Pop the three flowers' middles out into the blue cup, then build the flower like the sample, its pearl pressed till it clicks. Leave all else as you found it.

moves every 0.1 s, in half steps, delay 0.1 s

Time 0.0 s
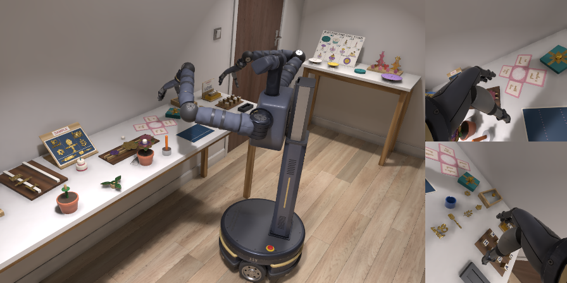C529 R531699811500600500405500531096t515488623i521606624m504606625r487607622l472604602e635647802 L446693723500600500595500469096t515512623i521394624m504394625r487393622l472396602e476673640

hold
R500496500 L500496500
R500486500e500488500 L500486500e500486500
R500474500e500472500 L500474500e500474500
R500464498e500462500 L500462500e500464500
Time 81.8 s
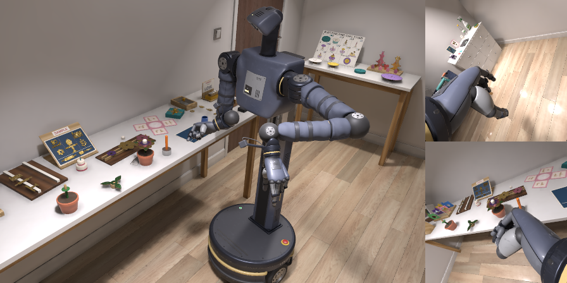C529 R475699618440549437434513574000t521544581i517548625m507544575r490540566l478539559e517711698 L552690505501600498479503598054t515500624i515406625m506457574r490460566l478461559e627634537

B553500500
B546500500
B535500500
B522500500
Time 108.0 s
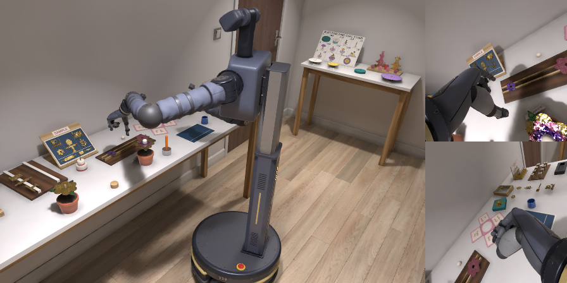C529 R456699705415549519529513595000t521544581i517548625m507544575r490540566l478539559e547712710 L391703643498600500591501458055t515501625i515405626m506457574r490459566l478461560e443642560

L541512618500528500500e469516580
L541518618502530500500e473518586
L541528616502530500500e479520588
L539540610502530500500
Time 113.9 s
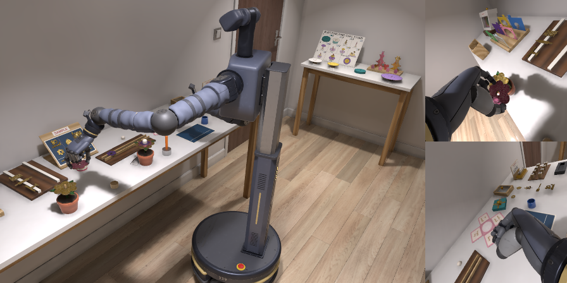C529 R456699705415549519529513595000t521544581i517548625m507544575r490540566l478539559e547711711 L367700558499600500576501565034t515488624i515422625m506455563r490457555l478459551e459638539

L479516430498476500500e484502516
L486510458498484502500
L492502482
hold
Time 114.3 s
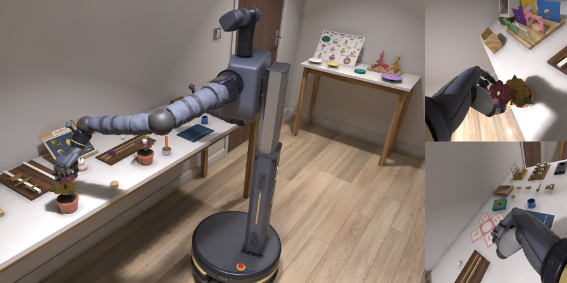C529 R456699705415549519529513595000t521544581i517548625m507544575r490540566l478539559e547711711 L362703541499600499562501578034t515488624i515422625m506455563r490457555l478459551e456639542

L500500500
hold
hold
hold
hold
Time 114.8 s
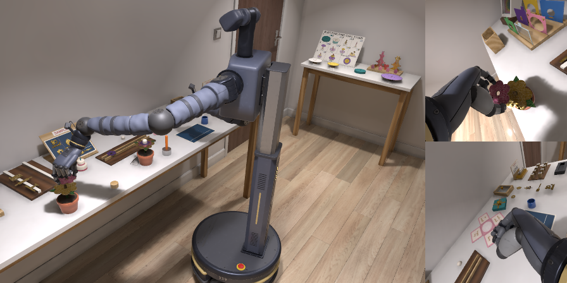C529 R456699705415549519529513595000t521544581i517548625m507544575r490540566l478539559e547711711 L362704541499600499562502578034t515488624i515422625m506455563r490457555l478459551e456639543

hold
L502498502
hold
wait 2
L490512508
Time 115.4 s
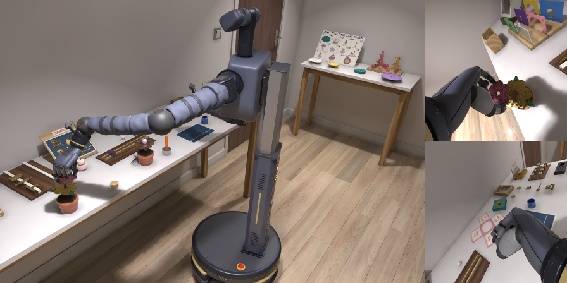C529 R456699705415549519529513595000t521544581i517548625m507544575r490540566l478539559e547711711 L362703541499600499562502578034t515488624i515422625m506455563r490457555l478459551e456639542

L482526516
L478534522t500478497
L478536522
L486530514502498500500
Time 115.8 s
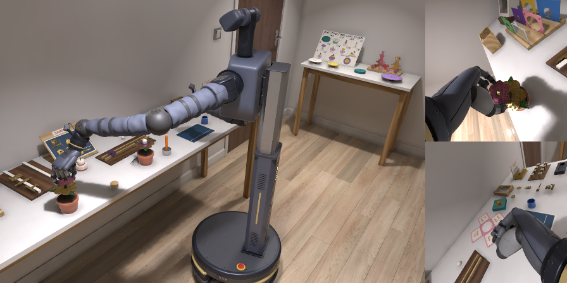C529 R456699705415549519529513595000t521544581i517548625m507544575r490540566l478539559e547711711 L359708544499600499562502578034t515488624i515422625m506455563r490457555l478459551e453642547

L496520504
L500516500500500500500
L502516500
L500510500
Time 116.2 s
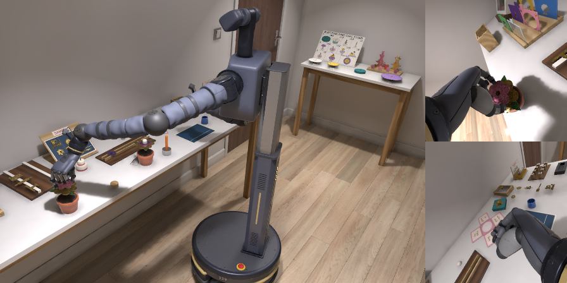C529 R456699705415549519529513595000t521544581i517548625m507544575r490540566l478539559e547711711 L357714546499600500562501579034t514488624i515422625m506455563r490457555l478459551e450644550

hold
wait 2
Lt500488499i501511499
Lt501500500i500501500
Lt500501500i500499500
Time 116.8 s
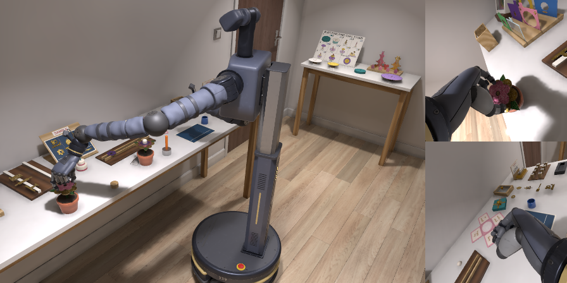C529 R456699705415549519529513595000t521544581i517548625m507544575r490540566l478539559e547711711 L357715545499600499562501579035t514489624i515421625m506455563r490457555l478459551e450645551

Lt500502500i500498500
Lt500503500i500497500
Lt500503500i500497500
Lt500502500i500497500m500500501r500501501l500500501
Lt500499500m500501505r500502504l500501504
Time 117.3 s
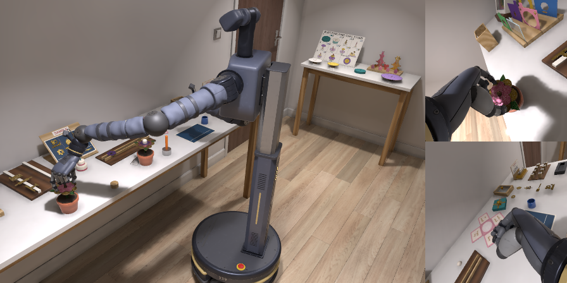C529 R456699705415549519529513595000t521544581i517548625m507544575r490540566l478539559e547711711 L357715545499600499562501579041t514493624i515417625m506455563r490457555l478459551e450645551

Lm500502507l501503504
Lt501498500m500501507r500502506l501502505
Lm500500506r500501504l500500503
Ll500500503
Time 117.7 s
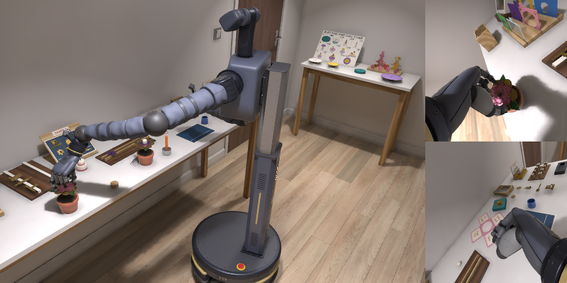C529 R456699705415549519529513595000t521544581i517548625m507544575r490540566l478539559e547711711 L357715545499600499562501579040t515491624i515416625m506457571r490459561l479461556e450645551

Lr500500502
L502490504t500502500i500498500m500500501r500500502l501500502
L502472510500502500500r500500502
L506462534500512500500r500500502
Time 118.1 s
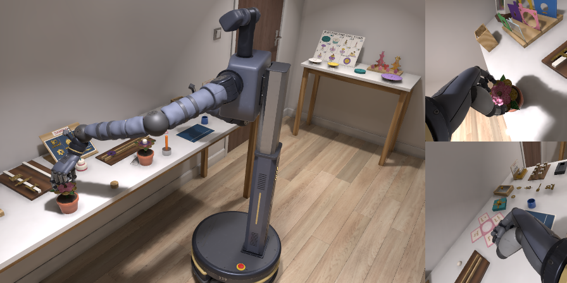C529 R456699705415549519529513595000t521544581i517548625m507544575r490540566l478539559e547711711 L357713546499600499562501578041t515492624i515415625m506457574r490460564l479461559e450645550

L515466574500528500500l500500501
L519474604500540500500e512482482
L523480618500546500500
L523490622500548500500
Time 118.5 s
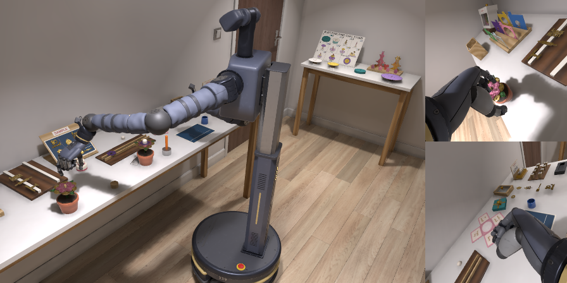C529 R456699705415549519529513595000t521544581i517548625m507544575r490540566l478539559e547711711 L360707564499600499578501562042t515493624i515414625m506457574r490460566l479461560e453641547

L523500624500548500500
L523508626500546500500
L523510624500546500500e484504520
L523512624502548500500e482506524
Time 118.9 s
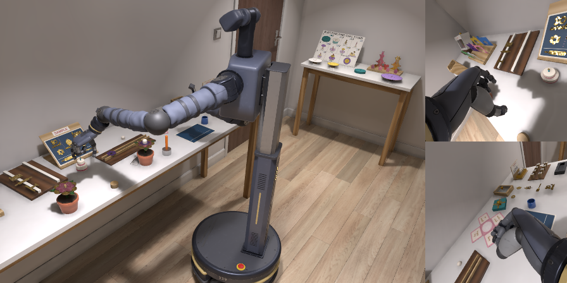C529 R456699705415549519529513595000t521544581i517548625m507544575r490540566l478539559e547711710 L365707591498600499595502530042t515493624i515414625m506457574r490460566l479461560e452642548

L523512624502548500500e480512530
L525518624500546500500e476514538
L523522622500546500500e474516544
L523528620502548500500e473518548
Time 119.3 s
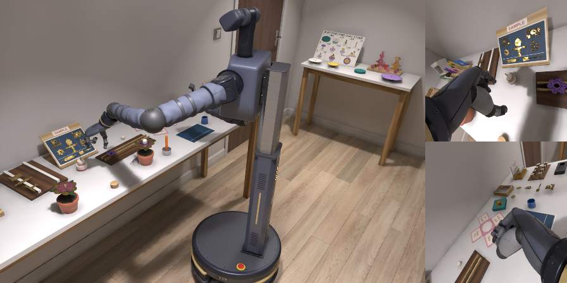C529 R456699705415549519529513595000t521544581i517548625m507544575r490540566l478539559e547711711 L370710619498600500600502494042t515493624i515414625m506457574r490460566l479461560e447644555

L523536618502546502500e473520554
L519544608500544502500
L517554594500540500500
L513554566500528500500
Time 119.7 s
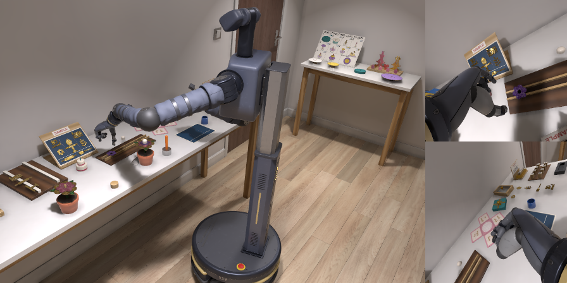C529 R456699705415549519529513595000t521544581i517548625m507544575r490540566l478539559e547711711 L375719644498600501592502460042t515493624i515414625m506457574r490460566l479461560e441649567

L506548530
L502532506
L502514500
L500502500502500500500
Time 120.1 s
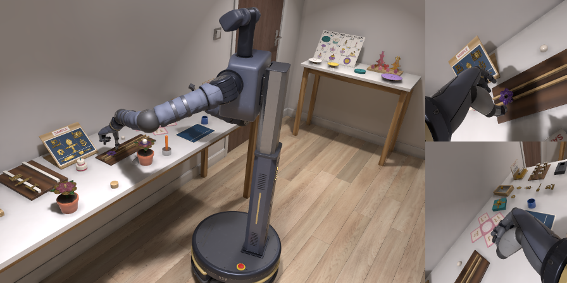C529 R456699705415549519529513595000t521544581i517548625m507544575r490540566l478539559e547711711 L376728650498600501588502452042t515493624i515414625m506457574r490460566l479461560e439654574

hold
hold
hold
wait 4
L500516498t500495500i500505500
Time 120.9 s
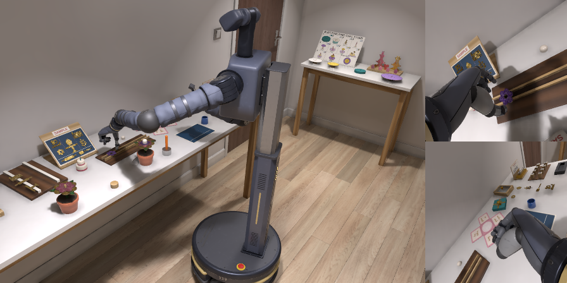C529 R456699705415549519529513595000t521544581i517548625m507544575r490540566l478539559e547711711 L376728650498600501588503452042t515493624i515414625m506457574r490460566l479461560e440654574

L500532498
L500540500i500505500
L500538500500500502500t500496500i500503500
L500532500t500496500i501505500e500510510
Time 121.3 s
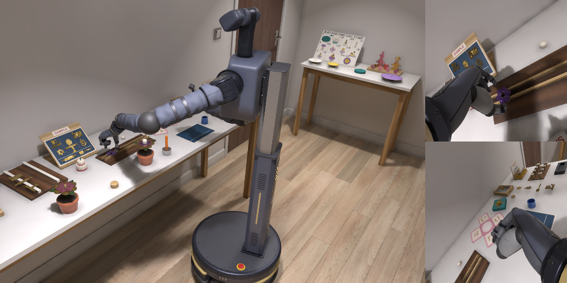C529 R456699705415549519529513595000t521544581i517548625m507544575r490540566l478539559e547711711 L376734650498600501588503452036t515489624i515419625m506457574r490460566l479461560e440657575

L500522500t500499500i500501500
L500512500t501495500i501506500l500500499
Lt501500500i500498500l501500500
Lt500501500i500498500
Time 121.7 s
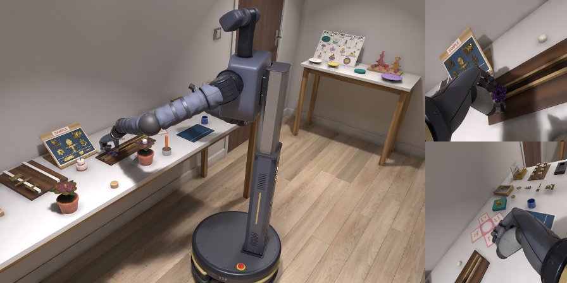C529 R456699705415549519529513595000t521544581i517548625m507544575r490540566l478539559e547711710 L376739650497600501588503452030t515485624i515423625m506457574r490460566l479461560e440659577

hold
Lt500496500i500505500
Lt500495500i500505500
Lt500495500i500505500
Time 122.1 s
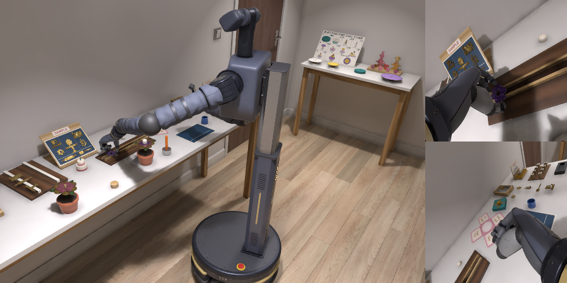C529 R456699705415549519529513595000t521544581i517548625m507544575r490540566l478539559e547711710 L376739650497600501588503452030t515485624i515422625m506457574r490460566l479461560e440659577

Lt500496500i500505500
Lt500496500i500505500
Lt500499500i500502500
Lt500495499i501505499m500500498r500500498l500500498
Lm500500497r500500497
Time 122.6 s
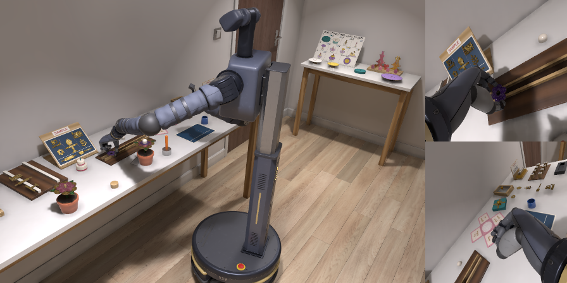C529 R456699705415549519529513595000t521544581i517548625m507544575r490540566l478539559e547711710 L376739650497600501588503452024t515481625i515427626m506457574r490460566l479461560e440659577

Lt500493499i500507499m500500497l500500497
Lt500493499i500506499m500500497r500500497
Lm500500497r499500497l500500498
L500496500m500500497l500500498
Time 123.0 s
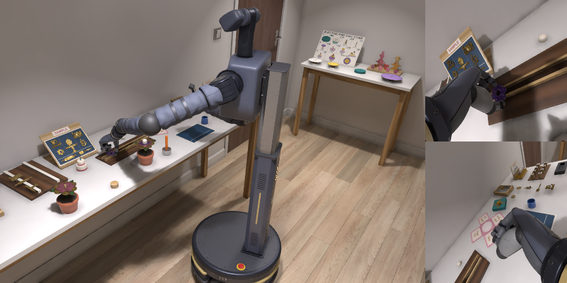C529 R456699705415549519529513595000t521544581i517548625m507544575r490540566l478539559e547711710 L376739650497600501588503452023t515480624i515428625m506457570r491460562l479461556e440659577

L500490500
L500486500m500499498r500499498l500499498
L500484500
hold
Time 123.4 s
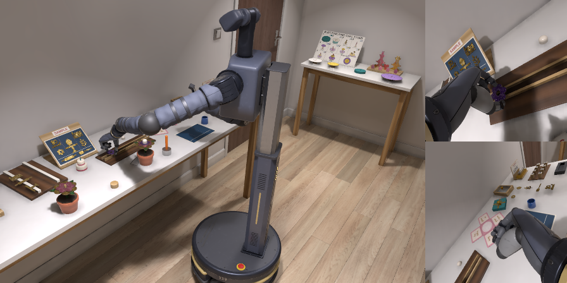C529 R456699705415549519529513595000t521544581i517548625m507544575r490540566l478539559e547711710 L376737650497600501588503452023t515480624i515428625m506456567r490459560l478460554e440658576

L502496502
hold
hold
L498486488500496500500t501491499i501508499r500499500
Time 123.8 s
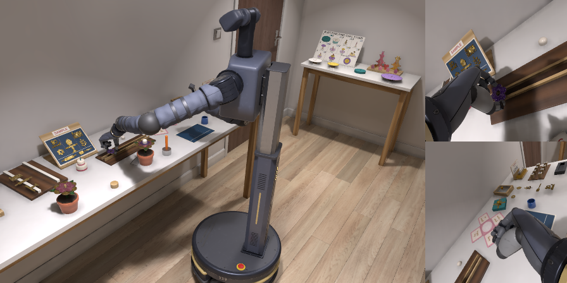C529 R456699705415549519529513595000t521544581i517548625m507544575r490540566l478539559e547711710 L376736650497600501588503452023t515480624i515428625m506456566r490459559l478460553e440658576

L494474472500492500500t501485497i502514497
L491468442500486500500t502479495i503520495m500500499r500499499l500499499
L487470412500480500500m500500498r500499498
L483470392500476500500t501479495i502521494m500499497l500499498
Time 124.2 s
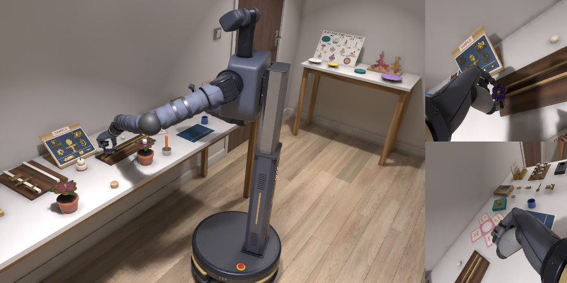C529 R456699705415549519529513595000t521544581i517548625m507544575r490540566l478539559e547711710 L374731641497600501592503460021t515479624i516429626m506456566r490458558l478459553e441656570

L483470386500474500500r500499498e525470436
L483468386500472498500t502480495e527466440
L483466384500472498500e529470444
L481466384500474500500e531474448
